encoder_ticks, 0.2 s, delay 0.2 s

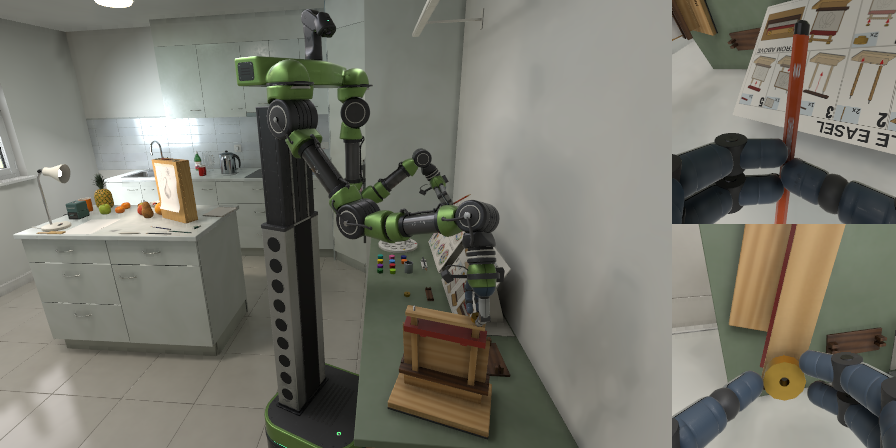R joints 14 38 70 -19 -88 -129, 684 -372 1129, -3 23 -97, -40 89 22, 25, tips 0 -22 144, 12 18 145, -12 22 147. L joints 25 -8 137 0 -95 -99, 468 300 1193, 58 -43 -69, 10 88 -47, 0, tips 0 7 128, 12 -7 130, -12 -7 130. Torso joints 829. Base. Camera 773 -1192 1618, -47 83 -32, 88 48 -3
2202,2475,2844,1828,1048,583,25,0,-22,144,12,18,145,-12,22,147,2330,1955,3611,2050,965,923,0,0,7,128,12,-7,130,-12,-7,130,829,0,0,2048

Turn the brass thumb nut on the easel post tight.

2250,2417,2925,2113,1198,115,30,0,-24,145,12,23,146,-12,23,147,2330,1956,3610,2050,965,923,0,0,-1,125,12,11,112,-12,11,112,829,0,0,2048
